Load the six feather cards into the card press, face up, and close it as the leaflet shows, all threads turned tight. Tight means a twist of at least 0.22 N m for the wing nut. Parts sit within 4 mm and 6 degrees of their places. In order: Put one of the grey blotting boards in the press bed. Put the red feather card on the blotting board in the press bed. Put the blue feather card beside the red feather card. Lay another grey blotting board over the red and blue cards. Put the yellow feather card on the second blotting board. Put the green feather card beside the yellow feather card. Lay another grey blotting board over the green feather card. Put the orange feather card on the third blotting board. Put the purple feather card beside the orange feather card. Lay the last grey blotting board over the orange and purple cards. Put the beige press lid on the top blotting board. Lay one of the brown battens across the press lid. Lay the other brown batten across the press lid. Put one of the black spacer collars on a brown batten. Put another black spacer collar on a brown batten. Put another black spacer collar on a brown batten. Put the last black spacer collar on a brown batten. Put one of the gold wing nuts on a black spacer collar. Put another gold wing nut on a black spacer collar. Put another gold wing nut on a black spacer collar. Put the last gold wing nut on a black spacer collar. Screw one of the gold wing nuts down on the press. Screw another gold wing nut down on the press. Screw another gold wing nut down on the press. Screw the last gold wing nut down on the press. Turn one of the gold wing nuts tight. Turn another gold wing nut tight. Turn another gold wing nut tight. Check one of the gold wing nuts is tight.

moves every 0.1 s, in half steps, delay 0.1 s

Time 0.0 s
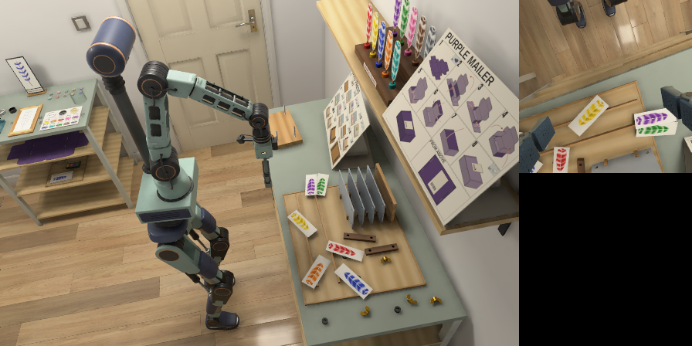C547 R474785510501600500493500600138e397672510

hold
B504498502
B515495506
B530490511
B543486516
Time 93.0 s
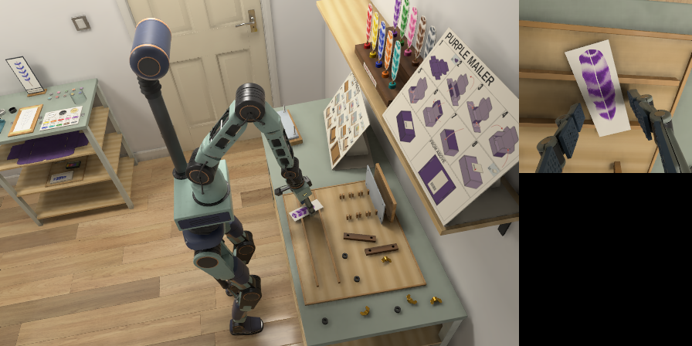C547 R510840507520597510453501588064e470688492

hold
R500500498500500500481
R500500498
hold
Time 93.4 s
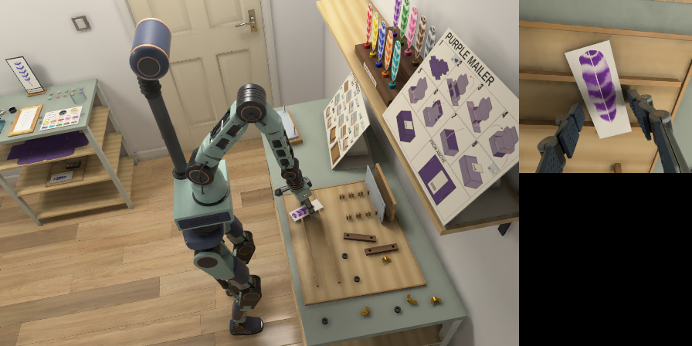C547 R510841507520597510453501588060e471688492

hold
hold
hold
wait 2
R499464508500506500500
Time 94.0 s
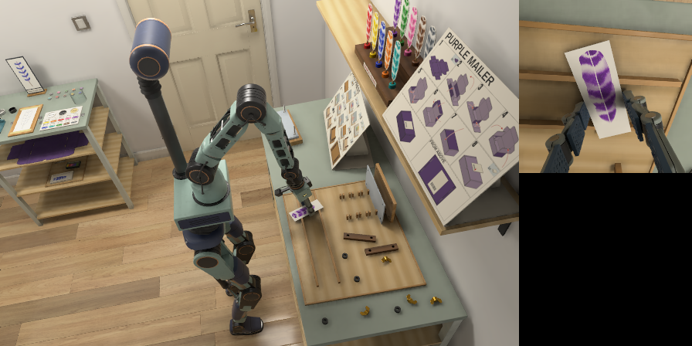C547 R510841507520597510453501588050e471688492

R497432520500514500500
R492436545500522500500
R491458569500528500500
R491468580500532500500e452484590
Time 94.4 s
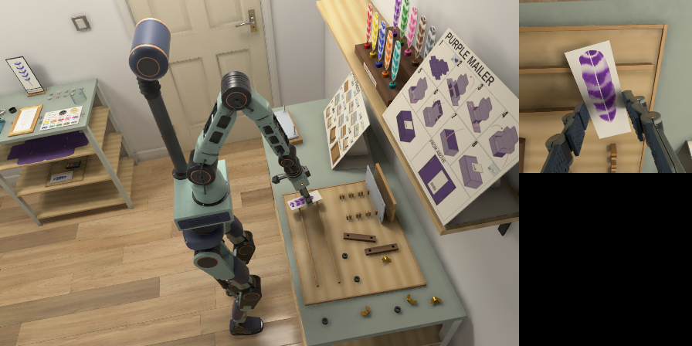C547 R509829514522597507465501594050e461681499

R489476583500532500500e455490583
R487482583500532500500e462498576
R488486589500534500500e464502570
R486486605500540500500e462506574
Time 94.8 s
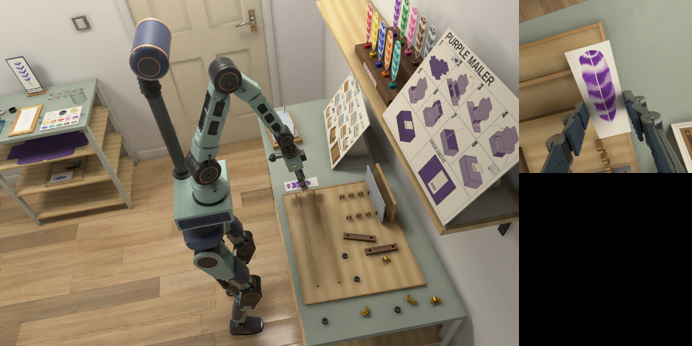C547 R507824532523597502489501599050e451679518

R482486617500544500500e459512579
R483486625500546498500e459518583
R484488623500546498500e463524578
R482488621502546500500e466530574
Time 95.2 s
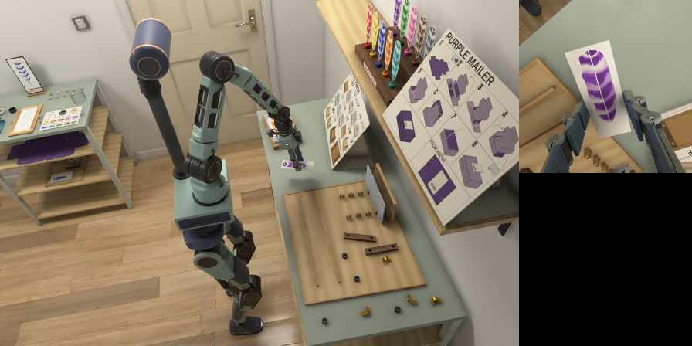C547 R503821558523597494521501598050e442681535

R482488623502546500500e470534573
R482488621502544498500
R484488621502546498500
R484488619502544500500
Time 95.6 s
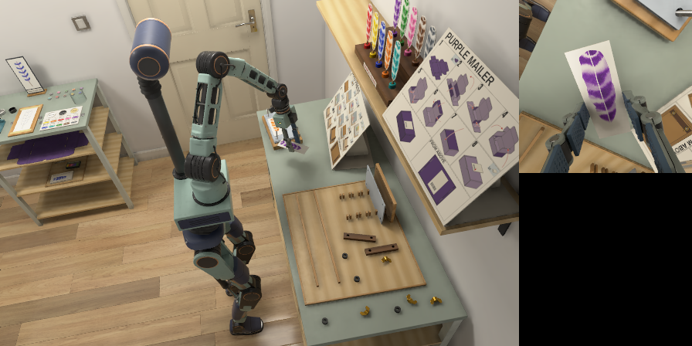C547 R499818585520597487554501584050e435689552

R484488621502544500500
R484490619502546498500
R484494619502546498500
R484498623502544500500
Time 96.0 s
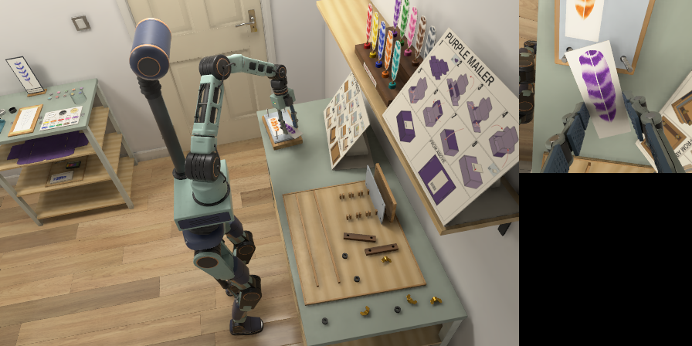C547 R495815611514597481580500560050e433702566

R486510619502544500500
R488532607502544498500
R491552582502536498500
R496564544502520500500
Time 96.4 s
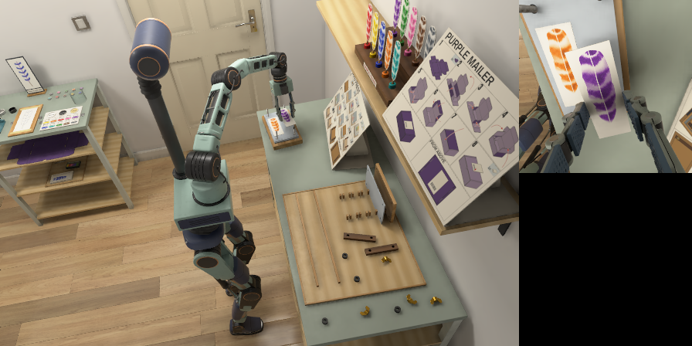C547 R491820635508597477595500531050e438725579

R500556512504508501500
R504528501
hold
hold
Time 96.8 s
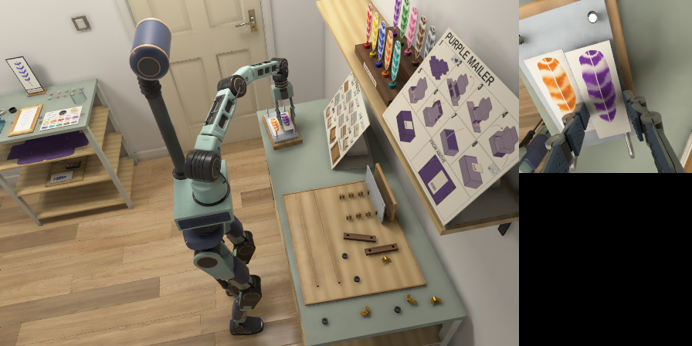C547 R491829638506597478597500525050e442737583

hold
hold
R500506502
R499514504500498500500
R499518504
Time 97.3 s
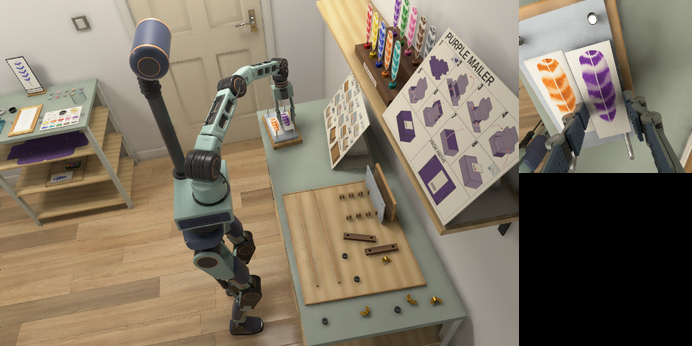C547 R491830639506597478597500525050e442737583

R500514502
R500508500
R500504500502500500510
R500500500502500500508
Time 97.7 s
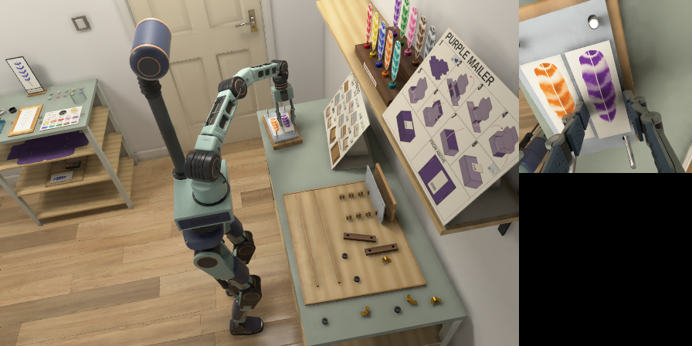C547 R491832639506597478597500526050e442739583

R500498500500500500500
hold
hold
hold
R503462496500498502500
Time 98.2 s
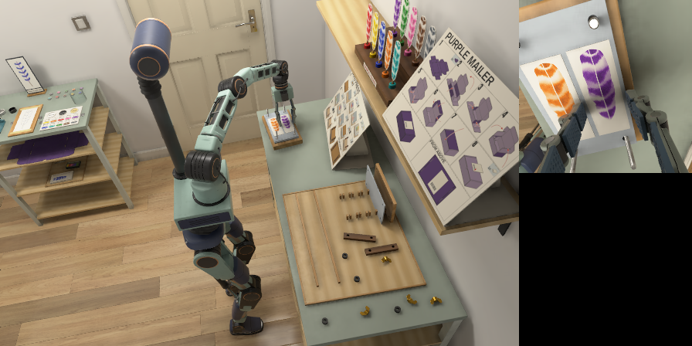C547 R491832639506598479597500526058e442738583

R508424489500490502495
R528420459501468506500
R548442428500446512493
R563466404500436516500
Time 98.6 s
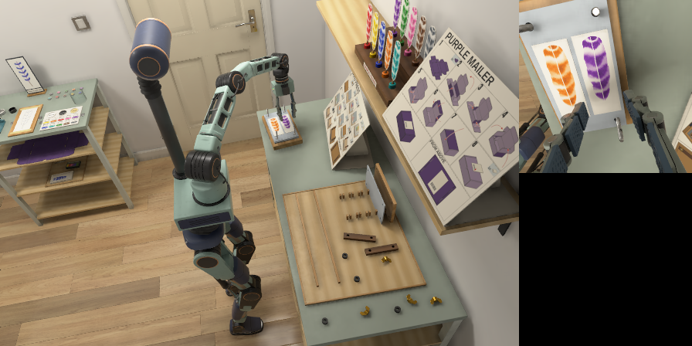C547 R494820635506598480593502537053e442728580

R571482394500432514496
R571490394502432514500
R571490394500432514495
R571490392500432512500
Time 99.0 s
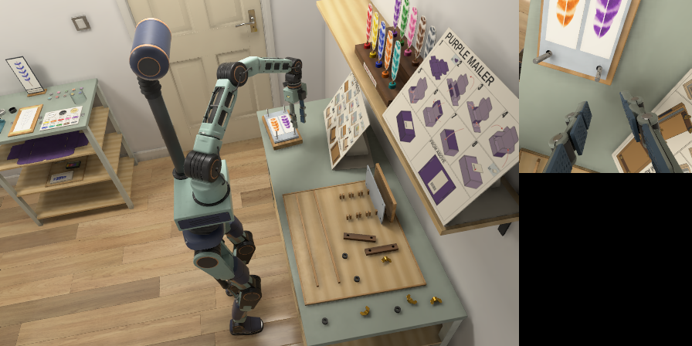C547 R509815614505599484563510577045e449711568

R568492396503432510496
R571490394503432510500
R570490396501434510495
R571490394501432510500
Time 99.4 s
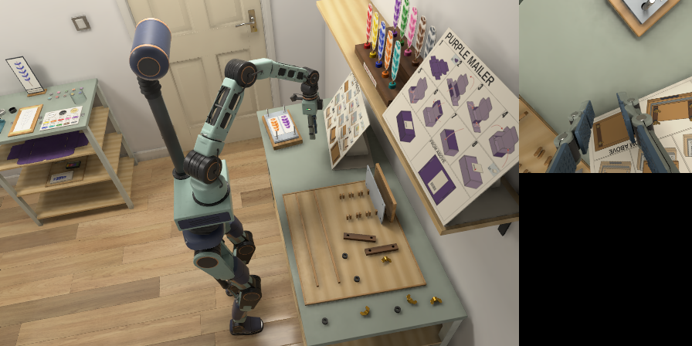C547 R524813590504599487516512598036e459701553

R568492396501432508496
R571490392503432508500
R571490392503432508497
R571492394503432506500
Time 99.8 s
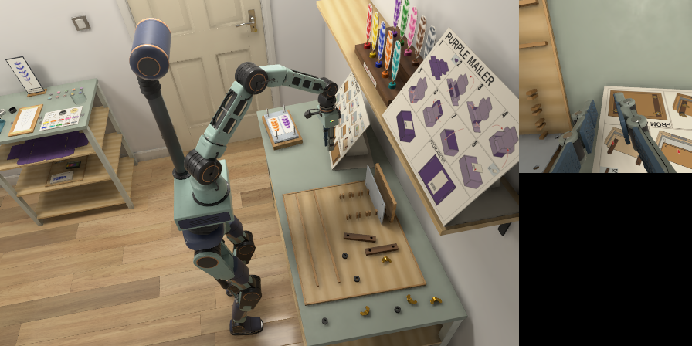C547 R540811566503600491465510593027e470698538

R568492396503432504500
R568490396503432504500e539512437
R570490396503432504500
R568492396501432504500
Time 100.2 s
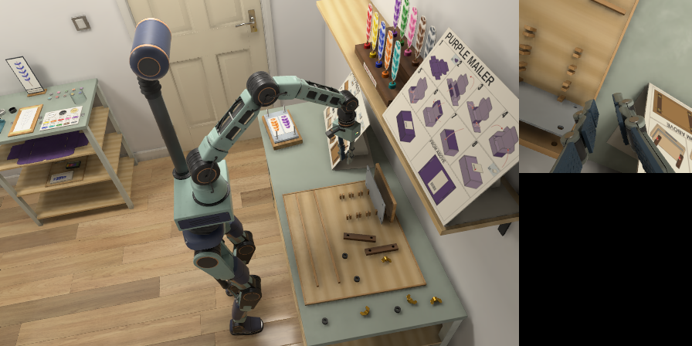C547 R555809543503600495423505563024e479699522

R571492394504432503500
R571492394504432503500
R566492398504436503500
R556494417504446501500
